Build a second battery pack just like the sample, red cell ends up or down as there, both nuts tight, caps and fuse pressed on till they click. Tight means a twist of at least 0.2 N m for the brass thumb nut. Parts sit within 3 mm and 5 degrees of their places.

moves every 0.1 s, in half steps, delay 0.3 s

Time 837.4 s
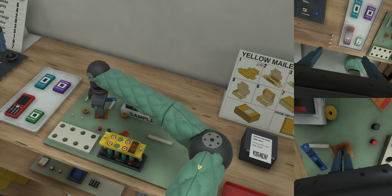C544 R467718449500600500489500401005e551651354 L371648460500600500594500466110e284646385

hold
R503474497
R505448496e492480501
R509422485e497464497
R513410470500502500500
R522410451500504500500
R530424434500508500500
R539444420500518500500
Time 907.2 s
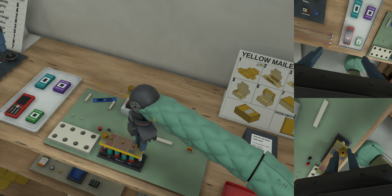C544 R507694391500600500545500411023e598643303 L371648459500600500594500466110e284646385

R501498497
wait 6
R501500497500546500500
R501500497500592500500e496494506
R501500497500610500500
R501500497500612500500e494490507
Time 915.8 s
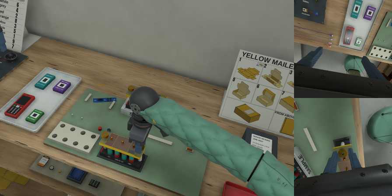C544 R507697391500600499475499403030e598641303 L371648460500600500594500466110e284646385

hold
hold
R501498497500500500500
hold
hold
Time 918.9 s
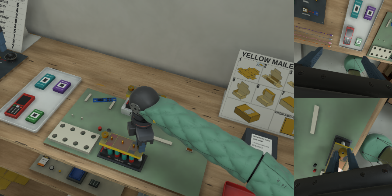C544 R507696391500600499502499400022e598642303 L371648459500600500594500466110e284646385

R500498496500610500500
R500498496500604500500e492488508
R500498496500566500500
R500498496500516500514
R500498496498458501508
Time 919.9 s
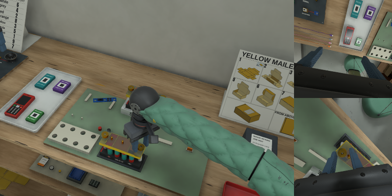C544 R507696391500600499424500435030e598639303 L371648459500600500594500466110e284646385

R502498499500386500500
R501498497500396500500
R501498497500436500500e496512511
R501496497500484500487
R501496497500544500500
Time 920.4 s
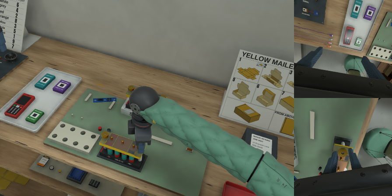C544 R507696391501600500518500402030e598643304 L371648459500600500594500466110e284646385

R501498497500588500500e494490507
R501498497500608500500
R501498497500612500500
R501498497500610500493e497490503
R500498496502614499504
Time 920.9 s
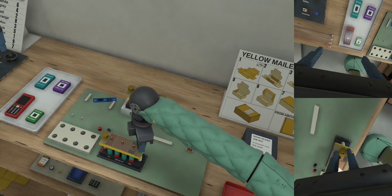C544 R507696391501600499513499401022e598643304 L371648460500600500594500466110e284646385

R500498496502614499500
R500498496500604500500e492488508
R500498496498564501500
R500498496500516500514
R500498496500458500508
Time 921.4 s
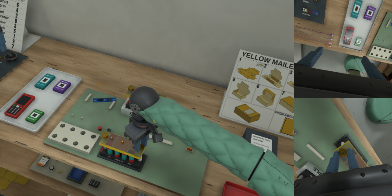C544 R507696391500600500421500439022e598639303 L371648459500600500594500466110e284646385

R501498497498412501500
R501498497498394501500e498520512
R501498497500390500500
R501498497500390500500
R501498497500388500500e500520509
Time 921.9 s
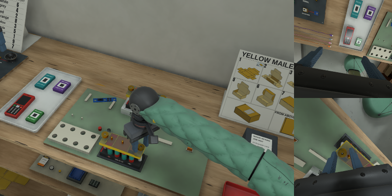C544 R507696391500600500424500435030e598639303 L371648459500600500594500466110e284646385

R501496497501388502500
R501498497500396500500
R501498497500436500500e496512511
R501496497500484500487
R501496497500542500500
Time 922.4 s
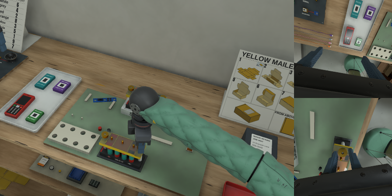C544 R507696391500600500517500401030e598643303 L371648460500600500594500466110e284646385

R501498497500588500500e494492507
R501498497500608500500
R501498497500610500500
R501498497500612500493e494488507
R501498497500614500504
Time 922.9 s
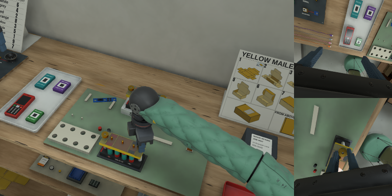C544 R507696391500600500512500401022e598643303 L371648460500600500594500466110e284646385

R500498496500612500500
R500498496500604500500e495488504
R500498496500566500500
R500498496500518500515
R500498496500458500508
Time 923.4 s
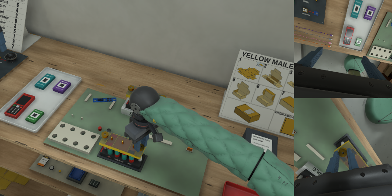C544 R507696391500600500421500439022e598639303 L371648459500600500594500466110e284646385

R501498497500412500500
R501498497498394501500e497516512
R501498497498388501500
R501498497500388500500
R501498497500388500500e498522512
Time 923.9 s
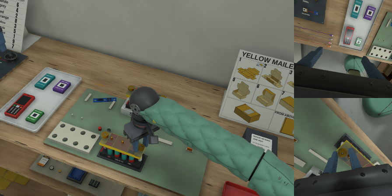C544 R507696391500600500430500428030e598640303 L371648459500600500594500466110e284646385

R501496497500388500500
R501498497500396500500
R501500497500436500500e499512507
R501498497500476500500
hold
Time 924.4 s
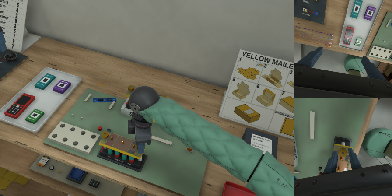C544 R507696391500600500517499402030e598643304 L371647459500600500594500466110e284646385

hold
R501496497500548500487
R501496497500594500500
R501498497502610499500e495488504
R501498497502610499500
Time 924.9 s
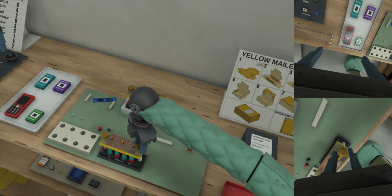C544 R507696391501600499545499411030e598644304 L371648459500600500594500466110e284646385

R501498497500610500500
R501498497500610500493e497488503
R500498496500612500504
R500498496500606500500
R500498496500564500500
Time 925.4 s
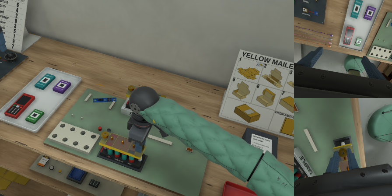C544 R507696391500600499453500412022e598641303 L371648459500600500594500466110e284646385

R500498496500514500514
R500498496500458500508e497504508
R501498497500412500500
R501496497500392500500
R501498497498390501500e498522512
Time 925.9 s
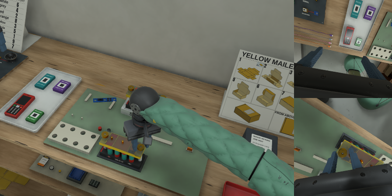C544 R507696391500600500407500462036e598638303 L371648459500600500594500466110e284646385

R501498497498388501500
R501498497500386500500e500520509
R501498497501388502500
R501498497500396500500e498516510
R501498497500434500500
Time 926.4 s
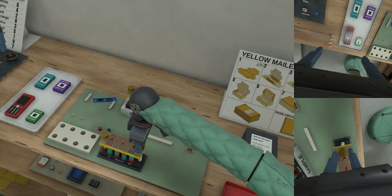C544 R507696391500600499476499403030e598642303 L371648460500600500594500466110e284646385

R499496498500482500487
R501498497500542500500
R501498497500588500500e494490507
R501498497500608500500
R501498497500612500500
